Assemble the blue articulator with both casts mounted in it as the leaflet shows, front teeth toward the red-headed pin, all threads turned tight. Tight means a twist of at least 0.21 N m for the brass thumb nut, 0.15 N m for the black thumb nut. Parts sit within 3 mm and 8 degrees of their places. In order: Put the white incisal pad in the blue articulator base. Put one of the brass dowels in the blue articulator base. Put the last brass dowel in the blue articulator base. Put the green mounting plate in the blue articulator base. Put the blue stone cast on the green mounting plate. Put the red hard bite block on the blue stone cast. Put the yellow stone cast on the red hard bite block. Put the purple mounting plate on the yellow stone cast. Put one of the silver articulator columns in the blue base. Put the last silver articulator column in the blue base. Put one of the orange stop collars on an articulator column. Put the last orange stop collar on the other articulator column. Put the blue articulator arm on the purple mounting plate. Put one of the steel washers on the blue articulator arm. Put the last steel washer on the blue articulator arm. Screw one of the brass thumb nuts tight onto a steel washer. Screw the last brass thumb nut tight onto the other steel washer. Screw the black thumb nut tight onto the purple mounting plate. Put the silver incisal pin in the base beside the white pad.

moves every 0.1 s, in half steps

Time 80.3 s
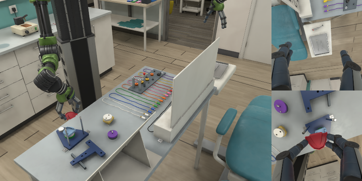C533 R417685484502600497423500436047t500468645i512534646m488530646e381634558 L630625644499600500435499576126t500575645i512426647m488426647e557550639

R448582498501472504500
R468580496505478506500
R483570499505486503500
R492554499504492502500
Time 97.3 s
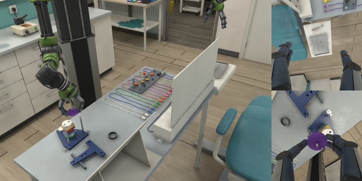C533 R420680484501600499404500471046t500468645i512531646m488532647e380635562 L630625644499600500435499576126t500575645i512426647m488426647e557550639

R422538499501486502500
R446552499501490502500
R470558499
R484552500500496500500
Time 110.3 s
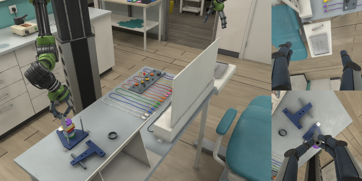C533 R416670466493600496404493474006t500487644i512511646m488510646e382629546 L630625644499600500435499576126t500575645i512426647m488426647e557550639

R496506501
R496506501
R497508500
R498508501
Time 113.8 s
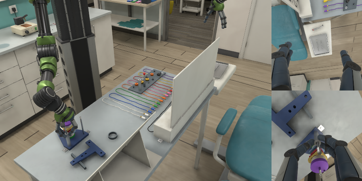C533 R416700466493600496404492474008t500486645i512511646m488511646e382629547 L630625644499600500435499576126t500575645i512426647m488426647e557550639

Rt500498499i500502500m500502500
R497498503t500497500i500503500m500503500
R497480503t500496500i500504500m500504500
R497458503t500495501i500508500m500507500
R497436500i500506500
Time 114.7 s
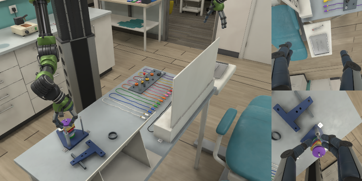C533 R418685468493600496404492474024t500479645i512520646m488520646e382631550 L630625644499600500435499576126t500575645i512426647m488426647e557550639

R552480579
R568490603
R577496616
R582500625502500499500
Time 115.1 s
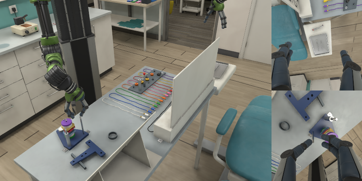C533 R430683485493600496404492474024t500479645i512520646m488520646e383635562 L630625644499600500435499576126t500575645i512426647m488426647e557550639

R583502626
R583502626
R582504625503500497500
R582502625
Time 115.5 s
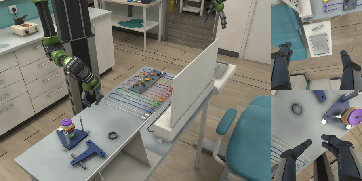C533 R446683508493600496404493474024t500479645i512520646m488520646e381637574 L630625644499600500435499576126t500575645i512426647m488426647e557550639

R583502626
R585502625
R585502625
R583502626502500496500
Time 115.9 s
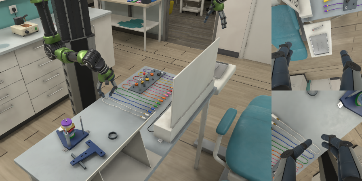C533 R462683530494600497404493474024t500479645i512520646m488520646e380638580 L630625644499600500435499576126t500575645i512426647m488426647e557550639

R583502626
R583502626
R585500625
R585500625503500497500
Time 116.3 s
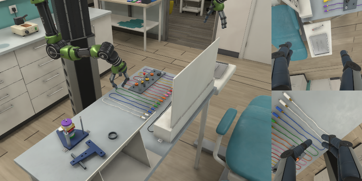C533 R478684553495600497404494474024t500479645i512520646m488520646e383638582 L630625644499600500435499576126t500575645i512426647m488426647e557550639

R585500625
R583500626
R583500624
R577504616
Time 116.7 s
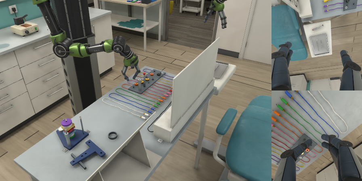C533 R494684576495600498404495474024t500479645i512520646m488520646e394636583 L630625644499600500435499576126t500575645i512426647m488426647e557549639

R568510603
R550522579
R534532555
R516540528
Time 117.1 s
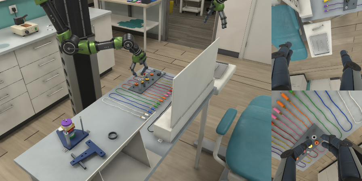C533 R505688592495600498404495474024t500479645i512520646m488520646e403633587 L630625644499600500435499576126t500575645i512426647m488426647e557549639

R505540512
R500528503
hold
R497502500500500497500
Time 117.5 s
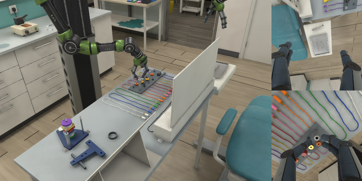C533 R506694593495600499403495474024t500479645i512520646m488520646e404633587 L630625644499600500435499576126t500575645i512426647m488426647e557549639

hold
hold
hold
hold
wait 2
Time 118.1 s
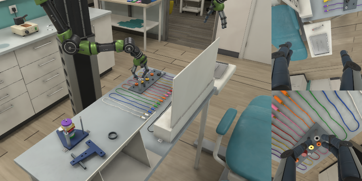C533 R506694593496600499403496474024t500479645i512520646m488520646e404633587 L630625644499600500435499576126t500575645i512426647m488426647e557549639

R497514500
R497528503
R497534503
R497530500t500503500i500496500m500497500
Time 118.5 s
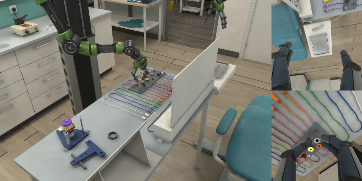C533 R506699593496600499403496474024t500479645i512520646m488520646e404633587 L630625644499600500435499576126t500575645i512426647m488426647e557549639

R497520500502502499500t500507501i500493501m500493501
Rt500503500i500498500m500498500
Ri500498500m500498500
R497498500500500500500t500505500i500494500m500495500
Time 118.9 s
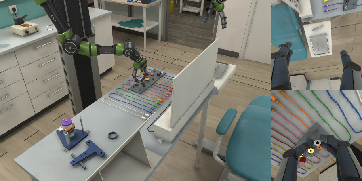C533 R506701593496600499403496475016t500483645i512516647m488516646e404633587 L630625644499600500435499576126t500575645i512426647m488426647e557549639

Rt500504500i500495500m500496500
Rt500504500i500495500m500495500
Rt500502499i500498499m500498499
R496496501t500507497i500495498m500495498
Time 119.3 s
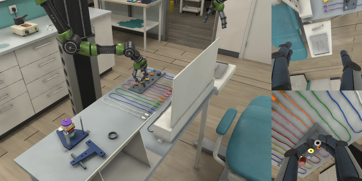C533 R506701593496600499403496475010t500486645i512512647m488513647e405633587 L630625644499600500435499576126t500575645i512426647m488426647e557549639

R496478501t500512494i500491496m500492496
R496458498m500491496
R493440492i500491496m500490496
R484434482
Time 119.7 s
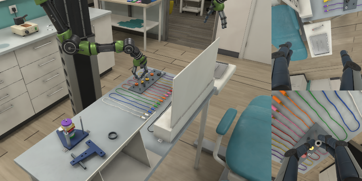C533 R505693592497600499403496475006t500488644i512511646m488512646e403633587 L630625644499600500435499576126t500575645i512426647m488426647e557549639

R467434459t500509497
R452438436
R436446410
R424454394
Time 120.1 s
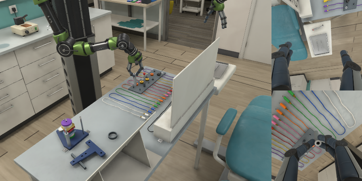C533 R497682580497600499403497475006t500488644i512511646m488512646e396635584 L630625644499600500435499576126t500575645i512426647m488426647e557549639

R416462385
R413464382
R413466382
R413468382
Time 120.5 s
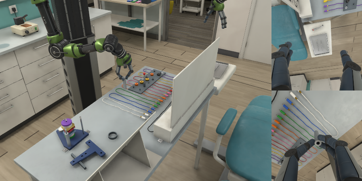C533 R483677561497600500403497475006t500488644i512511646m488512646e386637582 L630625644499600500435499576126t500575645i512426647m488426647e557549639

R413468382
R415468380
R415468380
R414468379
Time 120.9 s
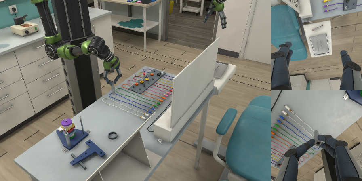C533 R466670537497600500403497475006t500488644i512511646m488512646e382638580 L630625644499600500435499576126t500575645i512426647m488426647e557550639

R414468379
R414468379
R415468380
R415468380
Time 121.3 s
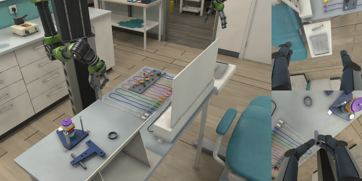C533 R450665515497600499403497475006t500488644i512511646m488512646e382637575 L630625644499600500435499576126t500575645i512426647m488426647e557550639

R414468379
R415470380
R423476392
R434486409
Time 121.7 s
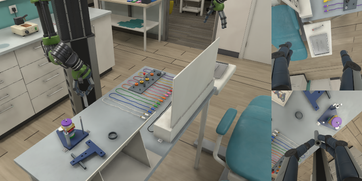C533 R436660495497600499403497475006t500488644i512511646m488512646e384635564 L630625644499600500435499576126t500575645i512426647m488426647e557550639

R450504433
R464520455
R480532477
R489536491
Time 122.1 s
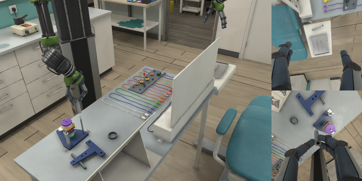C533 R430664487496600499403496475006t500488644i512511646m488512646e384634559 L630625644499600500435499576126t500575645i512426647m488426647e557550639

R496526498
hold
hold
hold
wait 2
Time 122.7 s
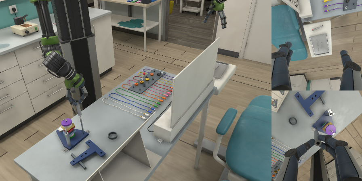C533 R430666487496600499403496475006t500488644i512511646m488512646e384634560 L630625644499600500435499576126t500575645i512426647m488426647e557550639

hold
R497502500
R497506500500500503500
R499508498
R500508500501500504500
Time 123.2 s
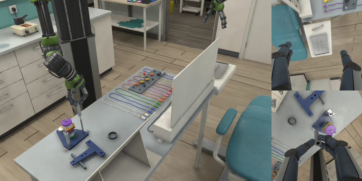C533 R431667486495600499403495475006t500488644i512511646m488512646e384634559 L630625644499600500435499576126t500575645i512426647m488426647e557550639

R500510500
R498510501
R497510500
R496506501t500510496i500493498
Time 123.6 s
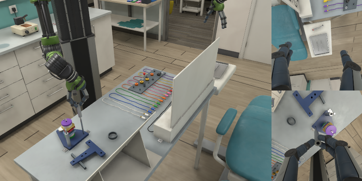C533 R431669486494600500403494475006t500488644i512511646m488512646e384634559 L630625644499600500435499576126t500575645i512426647m488426647e557550639

R496504501
R496504501
R497504500
R497506500
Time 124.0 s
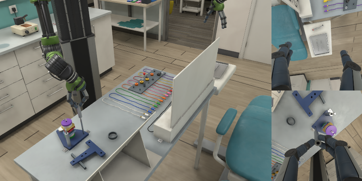C533 R431670486494600500403494475006t500488644i512511646m488512646e384634560 L630625644499600500435499576126t500575645i512426647m488426647e557550639

R497506500
R497508503
R497508503
R497508500
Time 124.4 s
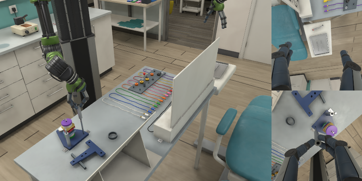C533 R431672486494600500403494475006t500488644i512511646m488512646e384634560 L630625644499600500435499576126t500575645i512426647m488426647e557550639

R497508500500492500500
R497508500500480500500
R497510503500468500500
R497510503500462500500
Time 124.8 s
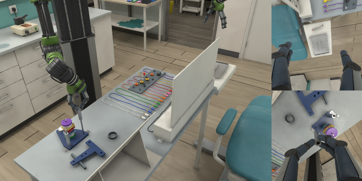C533 R431674486493600499408493462006t500488644i512511646m488512646e384634559 L630625644499600500435499576126t500575645i512426647m488426647e557550639

R497508503
R497508503502500499500
R497508500502524499500
R497508500500538500500
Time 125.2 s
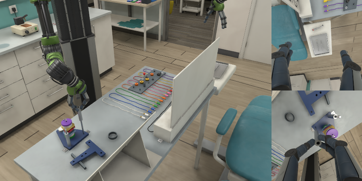C533 R431675486494600499407494463006t500488644i512511646m488512646e384633559 L630625644499600500435499576126t500575645i512426647m488426647e557550639

R497508500500534500500
R497506500
R497504500i500492497
hold
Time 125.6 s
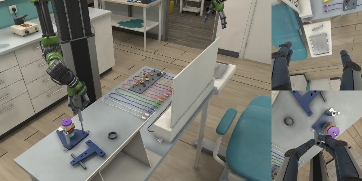C533 R431677486493600500403494475006t500488644i512511646m488512646e384634560 L630625644499600500435499576126t500575645i512426647m488426647e557550639

hold
hold
R496520501
R496540501
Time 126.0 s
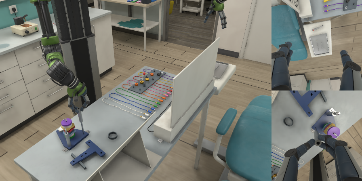C533 R431678486494600500403494475006t500488644i512511646m488512646e384634561 L630625644499600500435499576126t500575645i512426647m488426647e557550639

R496562501
R497568500
R498574501
R498572501
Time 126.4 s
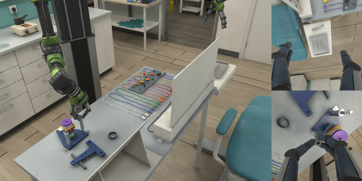C533 R431691486493600500403494475006t500488644i512511646m488512646e383634561 L630625644499600500435499576126t500575645i512426647m488426647e557550639

R498564501
R497550500
R497530500
hold
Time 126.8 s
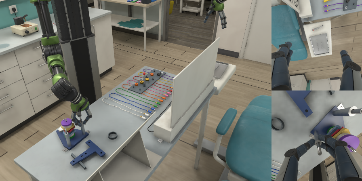C533 R431700486493600500404494475006t500488644i512511646m488512646e383634561 L630625644499600500435499576126t500575645i512426647m488426647e557550639

hold
hold
R497500500500502500500t500505498i500496498m500495498
Rt500501500i500499500m500499500
Rt500498500i500502500m500502500
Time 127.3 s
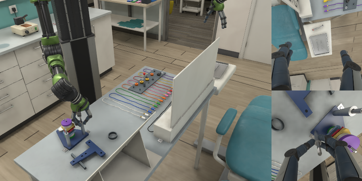C533 R431700486493600500403494475007t500488644i512511646m488512646e383634561 L630625644499600500435499576126t500575645i512426647m488426647e557550639

R497496500t500497500i500503500m500503500
R497480500t500496500i500504500m500504500
R497456503500498500500t500494500i500507500m500505500
R497434503
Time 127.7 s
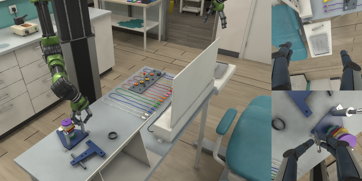C533 R431697486493600500403494475015t500483645i512515646m488516646e383634561 L630625644499600500435499576126t500575645i512426647m488426647e557550639

R500422506500496500500t500496500i500505500m500504500
R506428516500492500500t500495501i500506500m500505500
R516442534500486500500t500495501
R530462562502480499500
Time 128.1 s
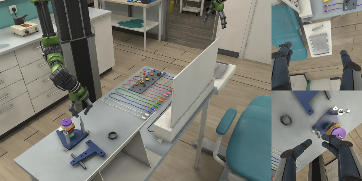C533 R432684489493600499405493471027t500478645i512522646m488522646e383635563 L630625644499600500435499576126t500575645i512426647m488426647e557550639

R543478587502474499500
R556496610502466499500
R563508625500460497500
R567516632500454497500
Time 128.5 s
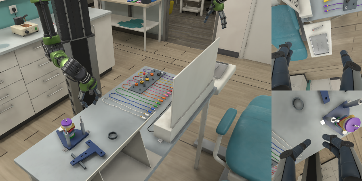C533 R441682504494600498411494455030t500476646i512523646m488523646e382637571 L630625644499600500435499576126t500575645i512426647m488426647e557550639

R568520634503450497500
R570522635503448497500
R570522635503446497500
R570522635503444497500
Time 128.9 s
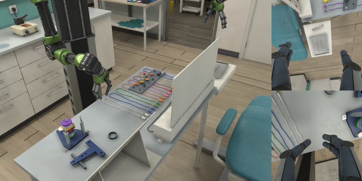C533 R456686531496600497432495427030t500476646i512523646m488523646e382638578 L630625644499600500435499576126t500575645i512426647m488426647e557550639

R570522635503442497500
R571522634505442496500
R571522634505442496500
R570522635505442496500
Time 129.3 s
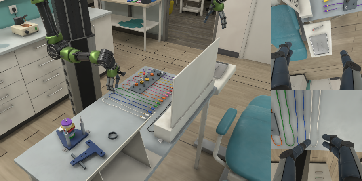C533 R469690556498600497462496407030t500476646i512523647m488523646e386637580 L630625644499600500435499576126t500575645i512426647m488426647e557550639

R570520635503444497500
R570520635504444499500
R573520636504446499500
R573522636504450499500
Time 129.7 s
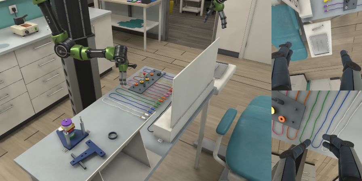C533 R482694580499600498497498400030t500476646i512523647m488523646e397635581 L630625644499600500435499576126t500575645i512426647m488426647e557549639

R570524633504454499500
R565532624504458499500
R557540609503464497500
R544550581503472497500
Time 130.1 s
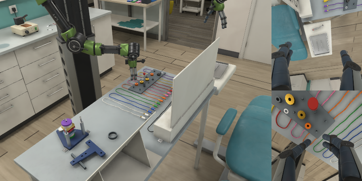C533 R493699600499600499521499402030t500476646i512523647m488523646e413629586 L630625644499600500435499576126t500575645i512426647m488426647e557549639

R529556555503480497500
R514554528502488499500
R503546513502492499500
R498528501
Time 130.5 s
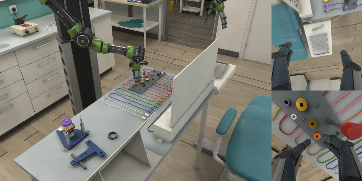C533 R499710610500600500533500406030t500476646i512523647m488523646e424623589 L630625644499600500435499576126t500575645i512426647m488426647e557549639

R497512500
hold
hold
hold
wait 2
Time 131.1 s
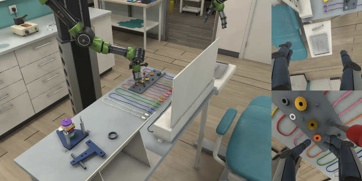C533 R499712610500600500534500406030t500476646i512523647m488523646e425623589 L630625644499600500435499576126t500575645i512426647m488426647e557549639

hold
R497510500
R497522500
R498526501
R498524501t500505500i500496500m500497500
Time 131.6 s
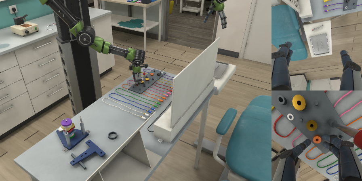C533 R499715610500600500534500406030t500476646i512523647m488523646e427621589 L630625644499600500435499576126t500575645i512426647m488426647e557549639

R497514500500502500500i500495500m500496500
Rt500505500
Rt500505500i500495500m500496500
R496498501t500505500i500495500m500496500
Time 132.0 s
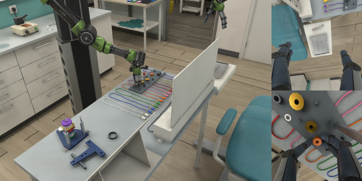C533 R499717610500600500533500406021t500481646i512519647m488519646e429620589 L630625644499600500435499576126t500575645i512426647m488426647e557549639

Rm500496500
Rt500501499i500499500m500501500
Rt500506498i500497499m500497499
R497496500t500510495i500493497m500493497
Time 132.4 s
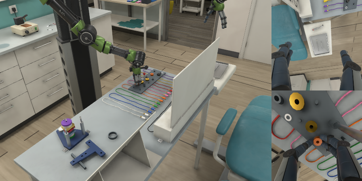C533 R499717610500600500533500406017t500483645i512517647m488518646e429620589 L630625644499600500435499576126t500575645i512426647m488426647e557549639

R496486498t500513495i500491497m500490497
R495472497i500491497
R487456488500506500500m500489496
R481444475500510500500i500492497
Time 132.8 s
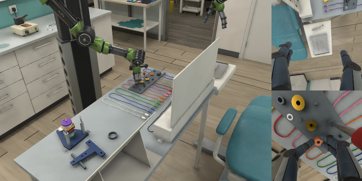C533 R499713609500600500532500405013t500486644i512515646m488518646e425623589 L630625644499600500435499576126t500575645i512426647m488426647e557549639

R465442448500518500500
R454442423500522500500
R442450399500528500500
R436456386500532500500
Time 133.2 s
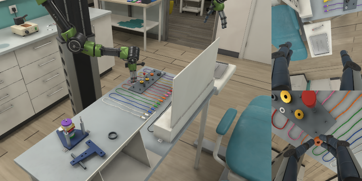C533 R492703597500600500520500402013t500486644i512514646m488517646e410631584 L630625644499600500435499576126t500575645i512426647m488426647e557549639

R429464379498538501500
R428466377498540501500
R427468376498542501500
R428468374500544500500
